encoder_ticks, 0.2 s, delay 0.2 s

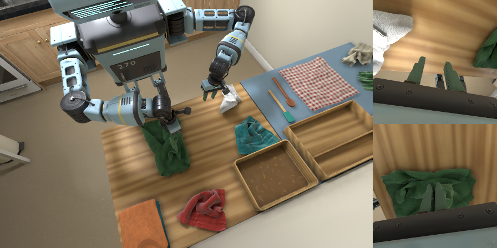R joints 114 6 -92 79 90 -77 -20, 520 68 958, 6 18 -98, 100 5 7, 4. L joints 112 74 -97 127 91 -76 52, 380 299 919, -1 -17 -98, 0 -98 17, 40. Torso joints 435. Base. Camera 888 6 1704, -45 13 -88, 37 93 -5
3342,2112,1003,2943,3075,1168,1818,4,3323,2885,939,3492,3081,1189,2645,40,435,0,0,2048

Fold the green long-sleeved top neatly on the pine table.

3347,2197,989,3043,3089,1158,1795,6,3322,2884,938,3491,3081,1189,2645,40,436,0,0,2048
